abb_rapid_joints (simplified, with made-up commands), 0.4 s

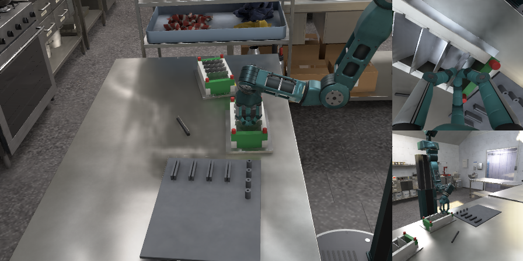R joints 9 13 92 -44 -94 -107, 450 -149 88, 0 -8 -100, -1 100 -8, 0, tips 0 -10 153, 6 3 151, -6 3 152. Torso joints 799. Base. Camera 490 1200 953, 9 -83 -55, -100 -7 -6
MoveAbsJ [9.3,13.2,91.7,-43.8,-93.7,-107.5], v10, fine, tool0;
g_MoveTo 0.0;
Set_thumb [0.0,-10.0,153.1];
Set_index [5.7,3.3,151.5];
Set_middle [-5.9,3.4,151.8];
Set_torso [798.9];
Set_base [0.0,0.0,0.0];

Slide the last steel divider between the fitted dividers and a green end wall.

MoveAbsJ [9.3,13.1,91.1,-43.8,-93.1,-107.0], v10, fine, tool0;
Set_thumb [0.0,-2.0,149.0];
Set_index [-1.3,-0.7,146.4];
Set_middle [2.1,-1.6,146.8];
